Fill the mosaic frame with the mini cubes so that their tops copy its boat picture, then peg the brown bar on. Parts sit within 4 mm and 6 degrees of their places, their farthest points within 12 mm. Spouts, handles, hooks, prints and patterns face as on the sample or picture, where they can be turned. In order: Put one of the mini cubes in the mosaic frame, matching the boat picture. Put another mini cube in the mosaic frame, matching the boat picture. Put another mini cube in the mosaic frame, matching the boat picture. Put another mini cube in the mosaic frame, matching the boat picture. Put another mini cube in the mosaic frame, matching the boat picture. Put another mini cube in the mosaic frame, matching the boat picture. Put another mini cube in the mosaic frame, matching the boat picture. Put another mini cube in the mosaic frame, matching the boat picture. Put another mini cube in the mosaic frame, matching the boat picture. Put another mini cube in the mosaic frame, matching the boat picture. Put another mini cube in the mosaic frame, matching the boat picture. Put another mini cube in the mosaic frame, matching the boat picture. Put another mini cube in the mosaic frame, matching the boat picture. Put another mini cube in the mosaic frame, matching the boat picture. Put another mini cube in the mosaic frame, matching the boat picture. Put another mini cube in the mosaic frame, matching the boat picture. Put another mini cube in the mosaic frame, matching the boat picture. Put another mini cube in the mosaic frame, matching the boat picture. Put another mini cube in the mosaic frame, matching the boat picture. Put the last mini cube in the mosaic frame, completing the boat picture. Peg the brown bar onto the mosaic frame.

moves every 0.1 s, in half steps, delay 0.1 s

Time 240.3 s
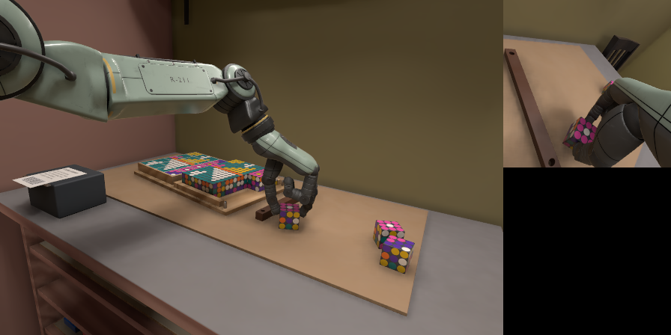C516 R522560393500600500600500492019t520530649i520584650m508552582r487549573e434493328

R500460500
R500454500m500501497r500501497
R499452504
R493452512500510500500
R489456523500520500500m500501498r500501499
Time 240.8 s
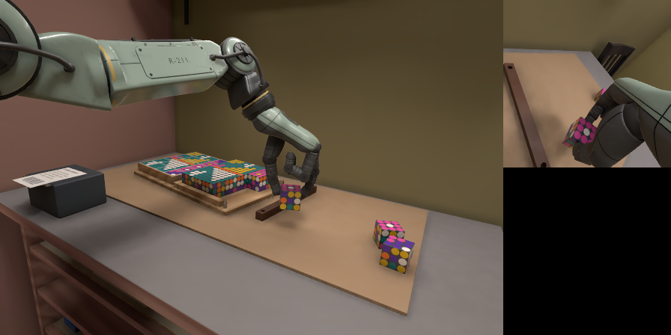C516 R522549393500600500600500491020t520530649i520584650m508553577r487550569e433493327

R480474539497526501500
R474490554497530501500
R467498567500532500500
R464500576500532500500
R461500577499532502500
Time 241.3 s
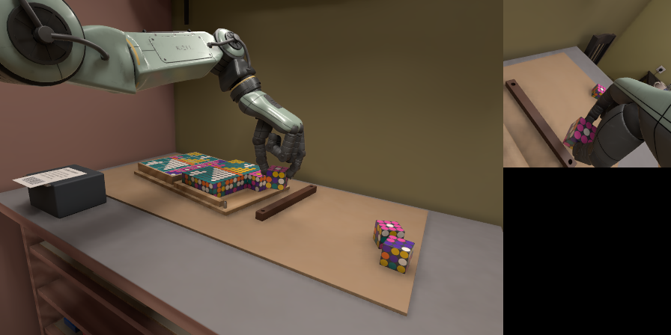C516 R515544407501600500593500464020t520530649i520584650m508554575r487551568e438490339

R462498575499532502500
R469500563500532500500
R476502551502530501500
R482508534501524503500
R490512520499516502500
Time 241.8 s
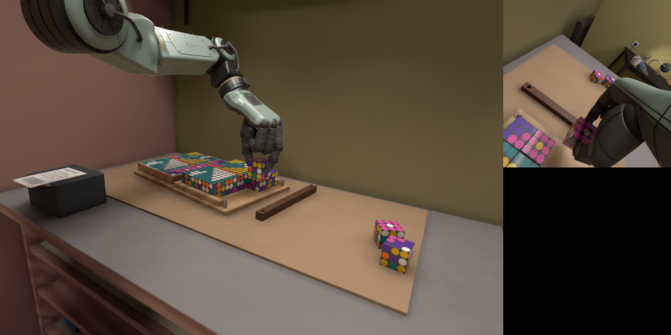C516 R506545424500600500579500438020t520530649i520584650m508554575r487551568e442480361

hold
R499502502502502501500
hold
hold
R500514500
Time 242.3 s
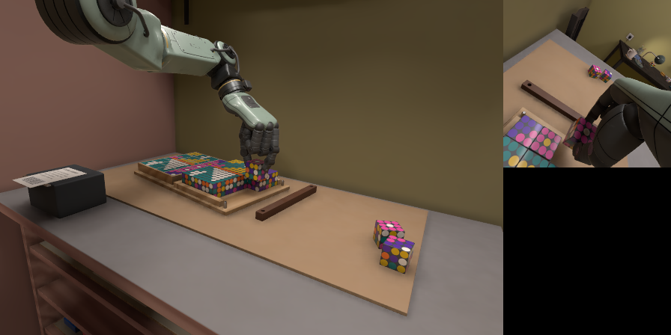C516 R505546426500600500575500434020t520530649i520584650m508554575r487551568e444476365

R497528501501500498500
R497534501
R500534500
R502530501
R502524501t500509498i501491498
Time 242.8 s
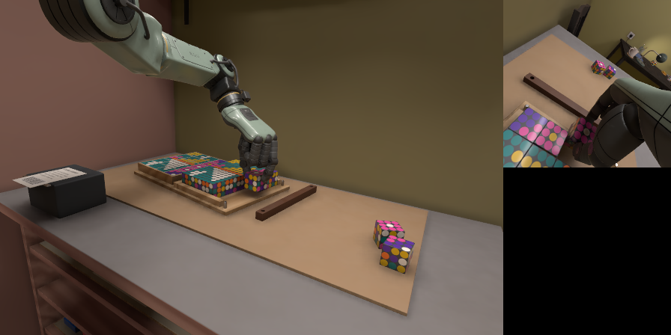C516 R505554426501600500575500434020t520530649i520584650m508554575r487551568e444475367

R501518503t500503499i500497499
R501514503t500499500i500501500
hold
R502502501t500499500i500501500
hold
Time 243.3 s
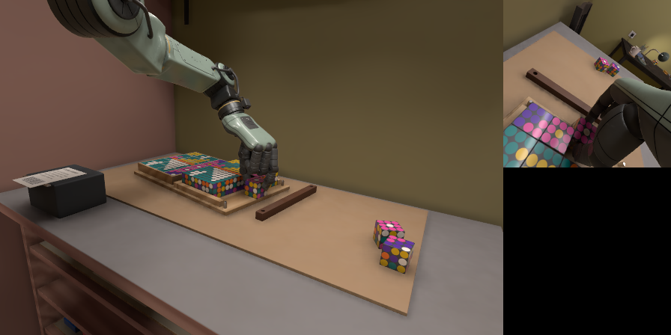C516 R505558427501600501575500434023t519528649i520585650m508554575r487551568e445474369

R500500500501500503500t500497500i500503500
R503496497510500513500t500495500i500504500m500499504r500499503
R507492494519500523500m500498508r500499506
R507492492524500527500m500498509r500499506
R507492494526500527500m500500507r500499506
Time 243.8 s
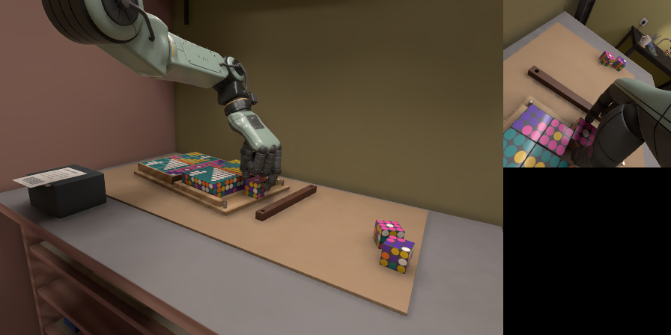C516 R506557426489599510574515435029t519523649i520589650m508552581r487550572e446476364

R504496495525500529500m500501506r500499506
R498498499522500526500r500499504
R490498509514500514500r500499502
R483500517
R480500518r500500501
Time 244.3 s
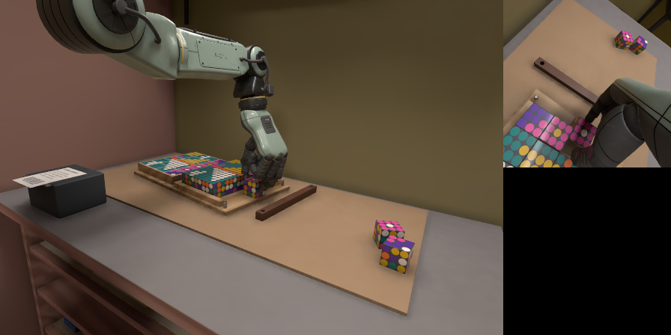C516 R504556428470591528569541440030t519523649i520590650m508553589r487548579e450480356

R481500514m499500501
R487500510
R493500508
hold
hold
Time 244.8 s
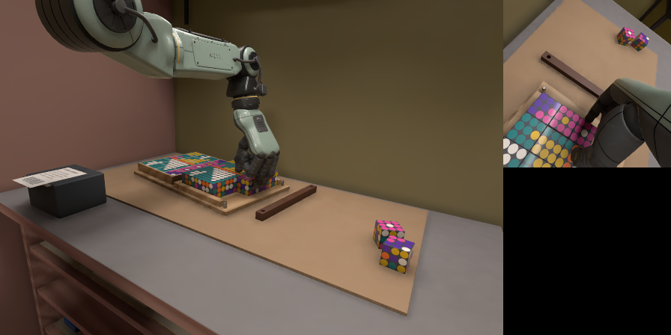C516 R501556431470591527569540440030t519523649i520590650m507553590r487549580e448479358

hold
R501494498497500497500
R501486496493500491500
R501472498485500483500
R500464500482498480500
R509468495486494486500
